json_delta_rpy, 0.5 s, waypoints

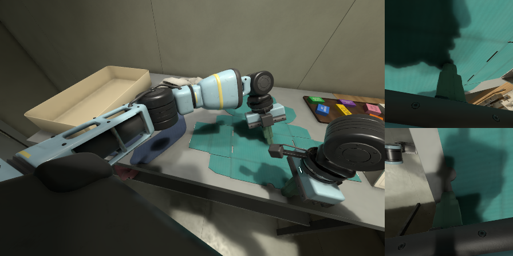R 442 -129 813, -7 -2 -100, 96 27 -7, 0. L 602 -61 817, -19 -54 -82, 40 -80 44, 0. Base. Head 30 47. Camera 217 40 1186, 59 34 -73, 50 -87 0

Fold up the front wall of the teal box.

{"right": {"position": {"x": 17.1, "y": 4.5, "z": 29.7}, "rotation": {"roll": 0.6, "pitch": -1.1, "yaw": 0.0}}, "left": {"position": {"x": -2.1, "y": -0.9, "z": -13.6}, "rotation": {"roll": 0.8, "pitch": 0.9, "yaw": -0.3}}}
